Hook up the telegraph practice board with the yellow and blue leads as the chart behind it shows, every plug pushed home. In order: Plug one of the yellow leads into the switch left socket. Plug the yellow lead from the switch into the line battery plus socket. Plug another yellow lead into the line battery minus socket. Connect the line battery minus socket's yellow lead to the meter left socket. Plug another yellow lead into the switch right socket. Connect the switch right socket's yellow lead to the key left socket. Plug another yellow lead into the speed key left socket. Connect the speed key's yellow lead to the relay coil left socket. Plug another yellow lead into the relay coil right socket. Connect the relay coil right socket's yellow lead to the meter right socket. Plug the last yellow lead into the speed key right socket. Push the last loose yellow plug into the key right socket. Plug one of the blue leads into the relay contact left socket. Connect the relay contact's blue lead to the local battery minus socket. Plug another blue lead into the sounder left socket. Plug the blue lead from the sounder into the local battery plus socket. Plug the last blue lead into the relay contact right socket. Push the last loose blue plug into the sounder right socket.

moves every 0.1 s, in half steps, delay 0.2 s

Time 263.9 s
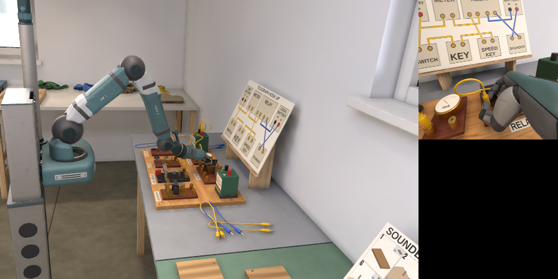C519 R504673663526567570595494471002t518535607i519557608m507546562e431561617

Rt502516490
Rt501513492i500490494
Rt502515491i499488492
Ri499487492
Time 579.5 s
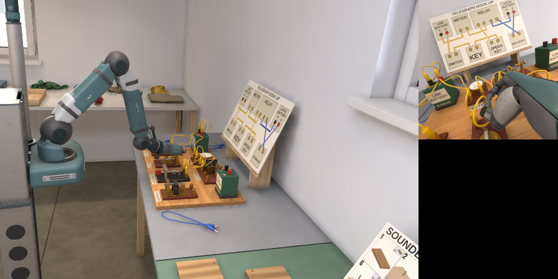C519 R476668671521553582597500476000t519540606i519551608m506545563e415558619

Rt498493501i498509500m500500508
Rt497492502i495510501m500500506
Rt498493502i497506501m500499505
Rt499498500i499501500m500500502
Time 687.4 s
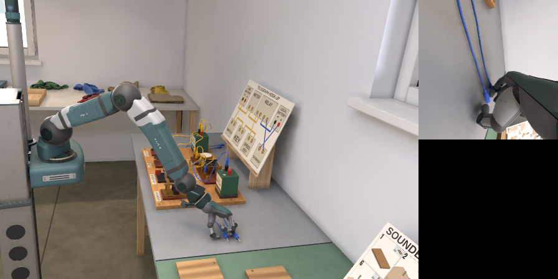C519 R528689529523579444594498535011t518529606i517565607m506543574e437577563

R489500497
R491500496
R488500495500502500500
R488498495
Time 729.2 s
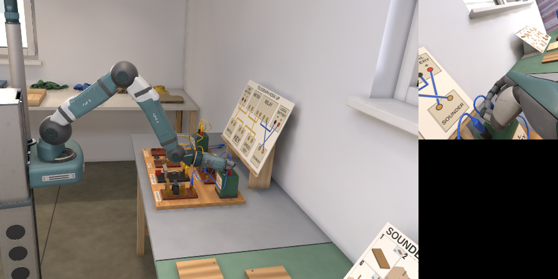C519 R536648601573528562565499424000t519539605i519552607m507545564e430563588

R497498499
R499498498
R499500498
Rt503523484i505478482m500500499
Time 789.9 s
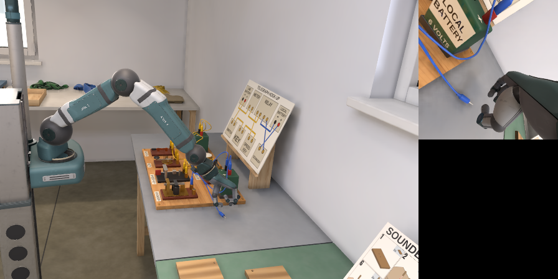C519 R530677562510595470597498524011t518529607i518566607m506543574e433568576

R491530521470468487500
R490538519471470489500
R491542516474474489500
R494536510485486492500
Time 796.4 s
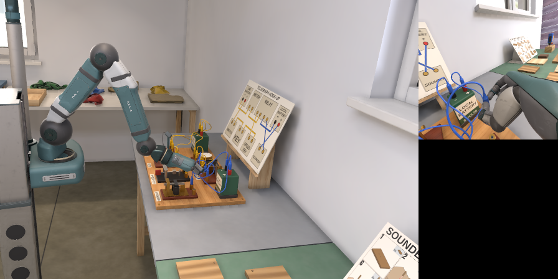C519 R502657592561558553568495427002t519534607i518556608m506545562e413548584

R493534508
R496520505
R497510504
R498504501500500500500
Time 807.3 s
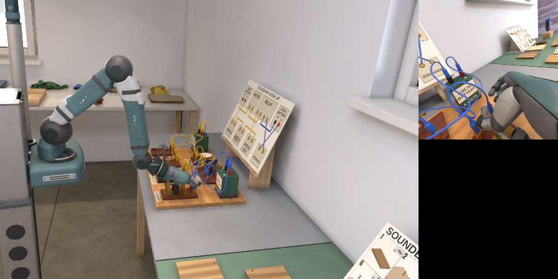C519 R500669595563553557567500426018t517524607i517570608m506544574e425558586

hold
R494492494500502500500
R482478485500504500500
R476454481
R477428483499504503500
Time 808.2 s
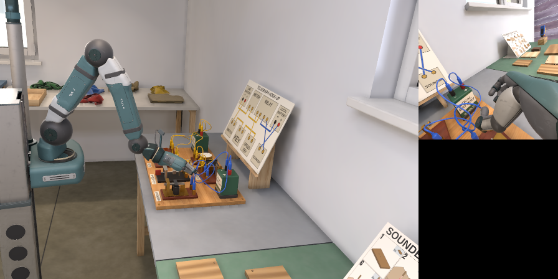C519 R495651592560558554566503425019t517524606i517570608m506544574e408545584

R506442511489490531500
R504464507494492522500
R501482506496494514500
R500492504498496508500
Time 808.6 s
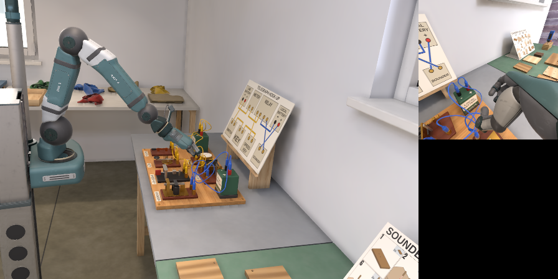C519 R495635594541575553570512429019t517523606i517570608m506544574e386537585

R501498502498498505500
R501502502
hold
hold
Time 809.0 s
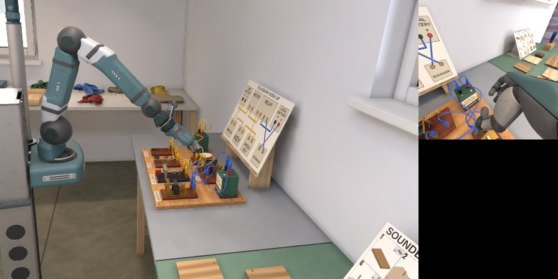C519 R495633594535578552571515431019t517523606i517570608m506544574e384536585

hold
hold
hold
hold
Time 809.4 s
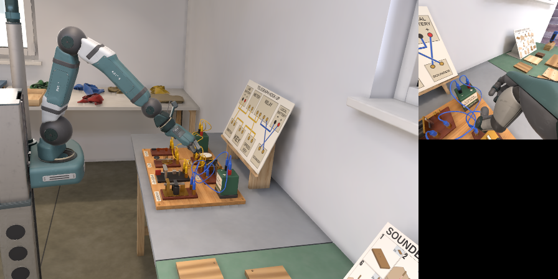C519 R495634595535578552571515431019t517523606i517570608m506544574e385536585

hold
hold
hold
hold
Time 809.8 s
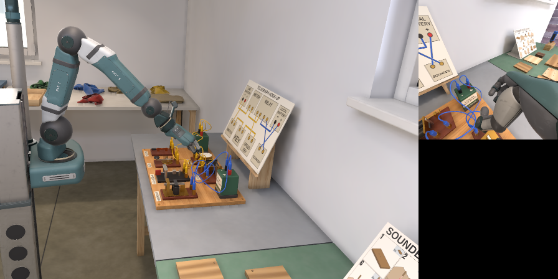C519 R495634595535578552571515431019t517523606i517570608m506544574e385536585

done
